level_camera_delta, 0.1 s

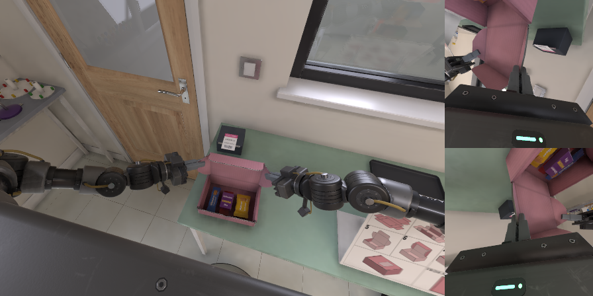R 164 593 328, -47 66 58, -81 -7 -58, 2. L -78 597 384, 85 30 42, -46 6 89, 2. Base. Camera 1621, 0 80 60, 100 0 0

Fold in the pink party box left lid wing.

R485501496498543496498 L510499491501456503498 B500500500
